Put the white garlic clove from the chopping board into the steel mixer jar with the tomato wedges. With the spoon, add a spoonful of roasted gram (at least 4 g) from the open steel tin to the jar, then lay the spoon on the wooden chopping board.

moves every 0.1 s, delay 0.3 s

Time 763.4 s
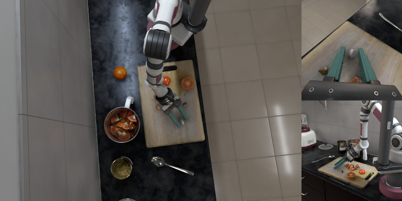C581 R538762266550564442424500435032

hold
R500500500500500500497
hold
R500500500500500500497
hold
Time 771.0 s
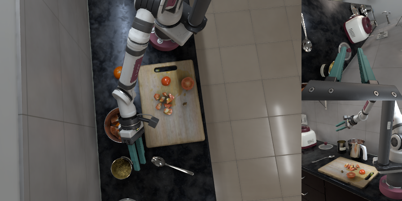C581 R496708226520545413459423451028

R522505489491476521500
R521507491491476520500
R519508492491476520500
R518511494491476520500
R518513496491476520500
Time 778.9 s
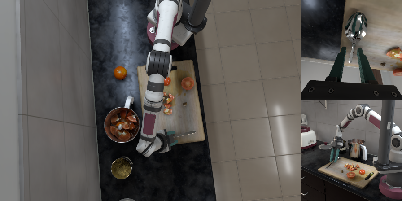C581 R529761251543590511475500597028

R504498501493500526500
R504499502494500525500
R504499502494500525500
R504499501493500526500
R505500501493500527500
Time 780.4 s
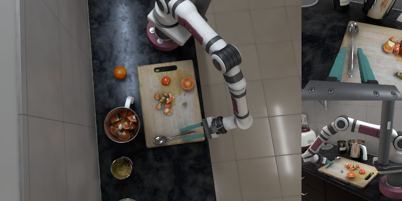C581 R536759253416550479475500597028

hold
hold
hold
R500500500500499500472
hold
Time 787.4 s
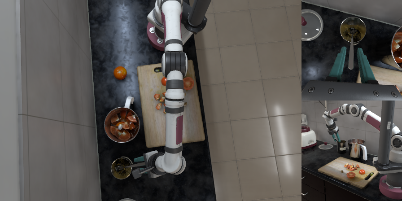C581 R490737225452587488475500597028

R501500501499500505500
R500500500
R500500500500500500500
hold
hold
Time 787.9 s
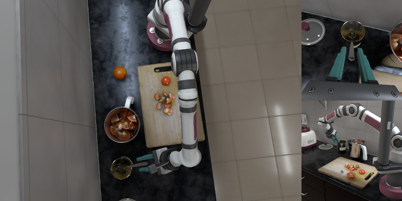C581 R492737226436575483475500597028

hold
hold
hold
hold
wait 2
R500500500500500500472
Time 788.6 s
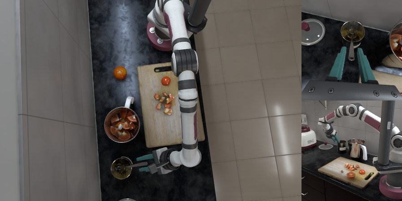C581 R492737226436575483475500597028

hold
hold
hold
hold
hold
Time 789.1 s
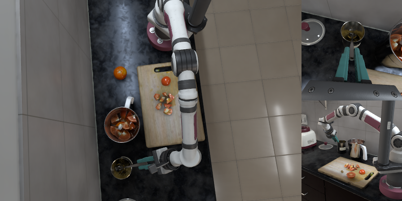C581 R492737226436575483475500597012

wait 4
R500496500501499498500
R499490500503498496500
R498486500504498492500
R497484499504500487500
R496483499505500484500
R495485498505500483500
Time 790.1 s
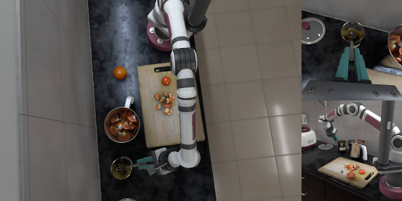C581 R492734226439578484473498596012

R496489498504500484500
R495494498503500485500
R495500499502500489500
R496506499502500494500
R497510499501500498500
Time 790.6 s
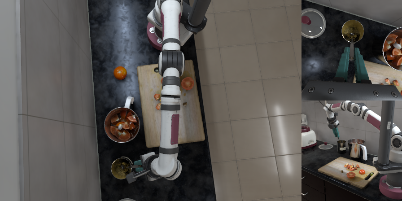C581 R490727225464593491473499596012

R497512499
R498512500500500501500
R499511500499500503500
R500510500498500505500
R500509500498500507500
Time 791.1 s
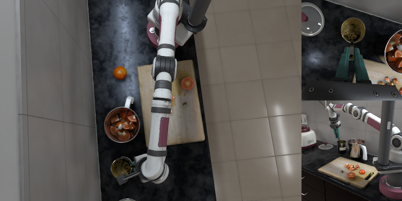C581 R488731225472596493473499596012

R500507500498500508500
R499507500498500509500
R499507500498500509500
R498506499498500509500
R498505499498500508500
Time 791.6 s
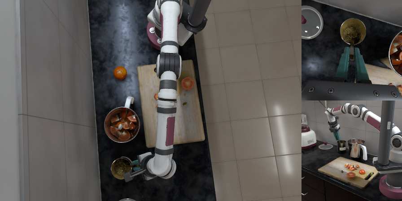C581 R488736225461592490473499596012

R498504499498500506500
R498503500499500504500
R499502500499500503500
R500502500499500503500
R502500501499500504500
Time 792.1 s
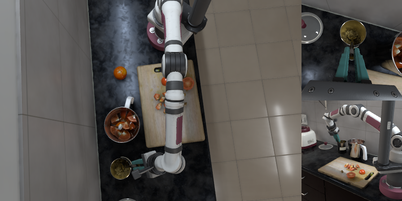C581 R487738224449585487473499596012

R503498501499500506500
R504497501498500509500
R504497501497500510500
R504497501497500510500
R504497501498500510500
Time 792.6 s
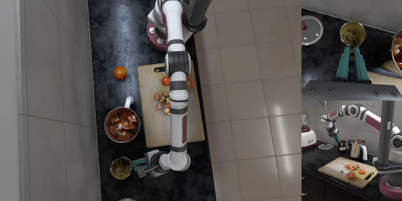C581 R488738225442580485473498596012

R504497501498500511500
R505498501497500511500
R506498502497500511500
R507498502497500512500
R507500502496500514500
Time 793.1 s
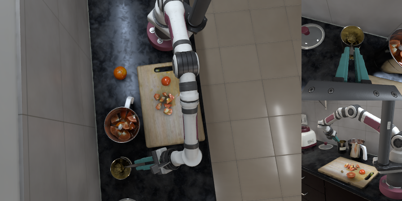C581 R490736225427566481473498596012

R509501502496500514500
R510500503497500514500
R510500503497500513500
R512499503496500513500
R512499503496500513500
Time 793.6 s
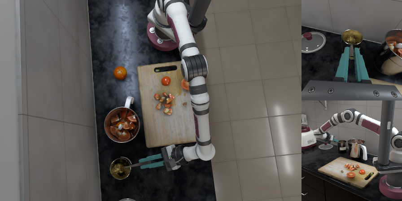C581 R494736226414546478474498596012

R513498503497500514500
R511497503497500514500
R510496503496500514500
R508494502496500514500
R506493502497500513500
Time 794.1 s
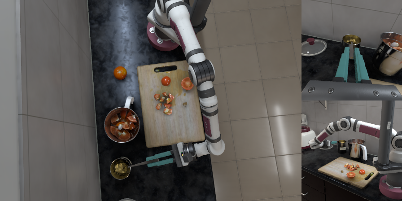C581 R500735228406523476474497597012

R504493501497500511500
R503492501497500509500
R501493500498500506500
R500494500499500504500
hold
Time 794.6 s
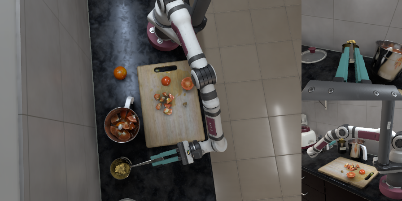C581 R504732229403500475475498597012

R500499500
R500499500500500501500
hold
R500500500
hold
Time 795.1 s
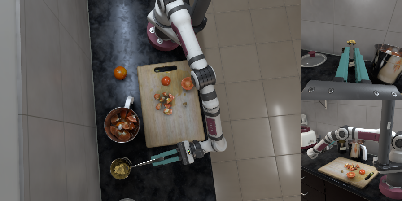C581 R504730229403495475475498597012

hold
hold
R500501500499500504500
R500502501498500509500
R500499507498501510500
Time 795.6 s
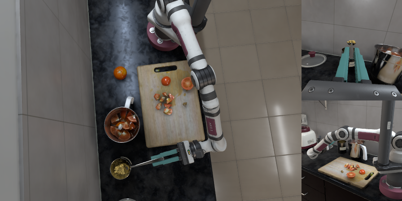C581 R504730229403494475475497597012

R500494514498502508500
R500488523499504505500
R500484530499505501500
R500483534500506499500
R500485536500507498500
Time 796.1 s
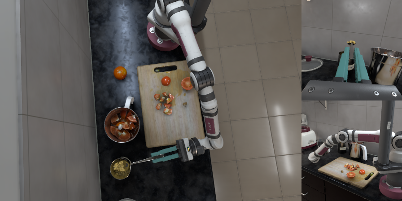C581 R504729233405481477477497597012

R501488537500507498500
R501490538500506497500
R501494538500506496500
R500497535499507494500
R499499524496506488500
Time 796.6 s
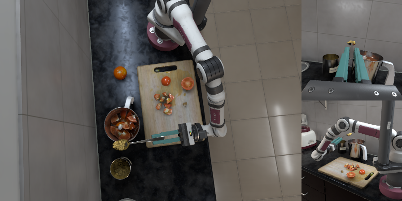C581 R505721251402484485485497599012

R498500512492505482500
R497500504488505480500
R497499501484506481500
R497497500477508486500
R498497500471511492500
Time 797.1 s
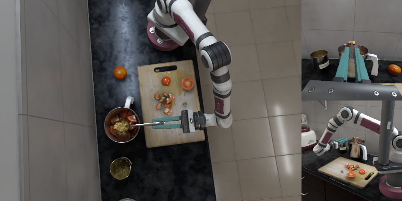C581 R504720263400504494494507600012

R499497500468514495500
R499497500467515495500
R498496500466514495500
R499496500466514496500
R499497501466515496500
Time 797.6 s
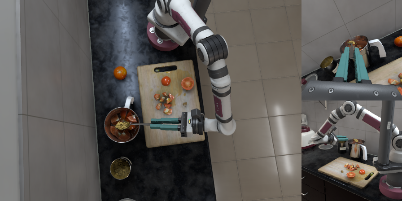C581 R503719263403524505517552584012

R499498501467516496500
R499497501467515496500
R499497500468515496500
R499497501471514497500
R499497501474512497500
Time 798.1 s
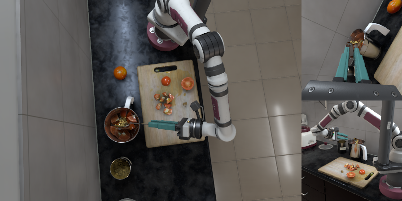C581 R502718263408537513539586532012

R499498500479510498500
R499499500483508498500
R500499500487506499500
R500499500491504499500
R500499500496503500500
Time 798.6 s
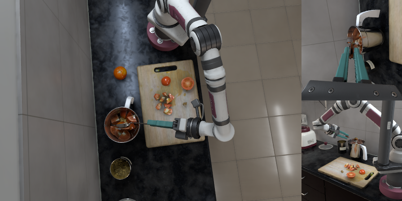C581 R502716264413548513545587481012

R500500500499501500500
hold
hold
hold
hold
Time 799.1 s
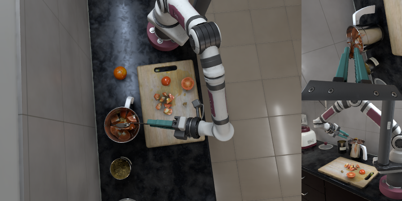C581 R502716264414550512545584469012

hold
R500495500506497501500
R500490500513493501500
R502484500521490502500
R506481500526487503500
R518483499528486504500
R531486498527487504500
R539491498527487504500
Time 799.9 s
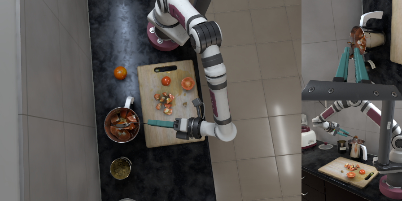C581 R503711264412546513545589493012

R540495497527487504500
R539502497529486504500
R536510496530485504500
R531519495532484505500
R526527494533483505500
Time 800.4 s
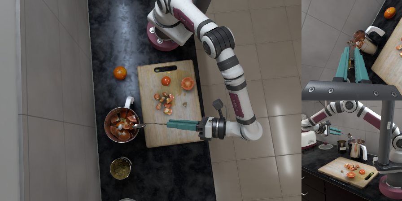C581 R520706262407534511535581547012

R519536493534483504500
R513544493534483504500
R505551493532484504500
R500554493529486503500
R497552494522489502500
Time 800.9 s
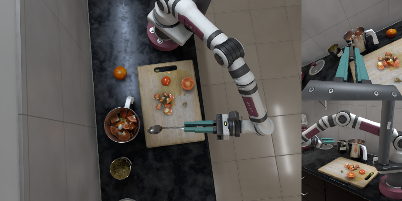C581 R533719260403523500509541591012

R498546496515492501500
R500539498508496500500
R502534500
R505530500
R507528501
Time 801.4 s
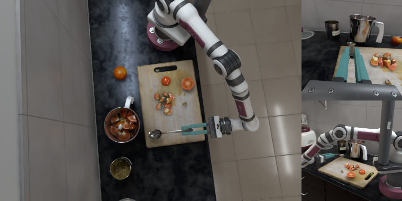C581 R534745257403520489489501599012

R505524500
R503519500
R501511500
hold
hold
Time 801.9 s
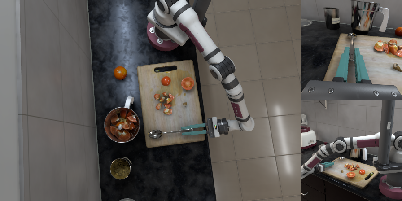C581 R536759257403520489489500599012

hold
hold
hold
R500500500500500500520
hold
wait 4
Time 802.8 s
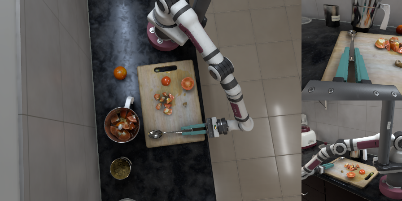C581 R536761257403521489489500599012

hold
hold
hold
hold
hold
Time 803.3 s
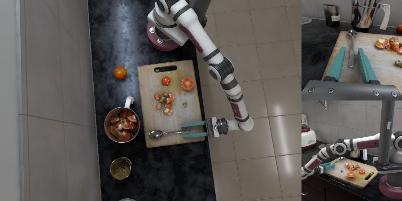C581 R536761257403521489489500599032

hold
R502495500
R504486500
R506475500500500497500
R508465501501500494500
R510459501501500489500
R511459502502500485500
R510461502502500482500
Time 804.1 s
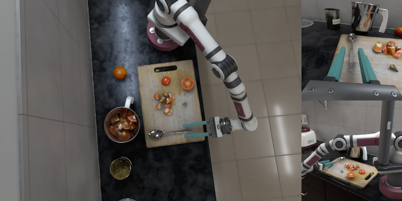C581 R538754257403524489488500599032

R510464502502501482500
R508470501502501484500
R506478501502501489500
R504486501501500494500
R502494500
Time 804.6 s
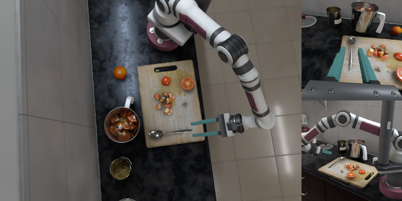C581 R543734258414550489488501599032

hold
hold
hold
hold
hold
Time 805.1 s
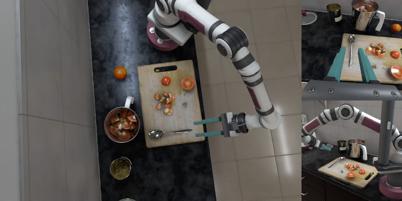C581 R545729258419557490488500599032

hold
hold
hold
hold
hold
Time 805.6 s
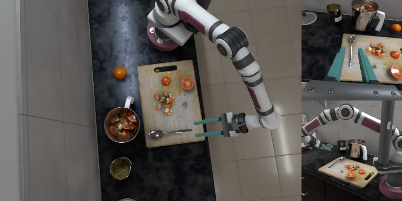C581 R545729258418557490488500599032

hold
hold
hold
hold
hold
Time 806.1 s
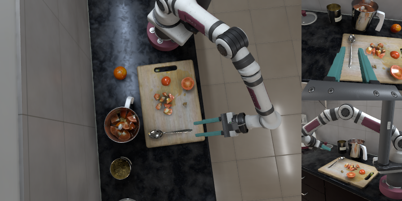C581 R545729258418557490488500599032

done
